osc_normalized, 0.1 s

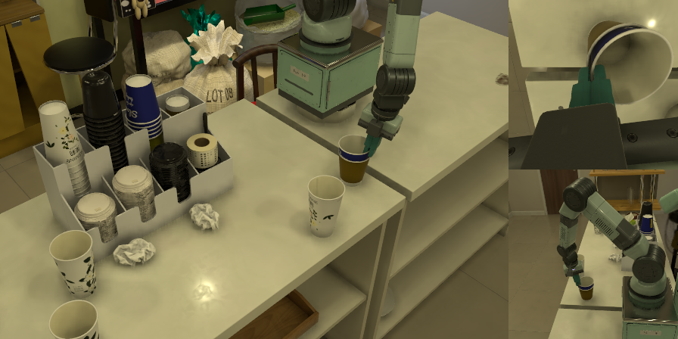R 338 -210 122, -15 -4 -99, -95 -27 15, 4. Camera 1023 -1235 1032, -58 52 -63, 67 74 0

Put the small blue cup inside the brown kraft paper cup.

[0.000, 0.001, -0.016, 0.000, 0.000, 0.000, 1.00]
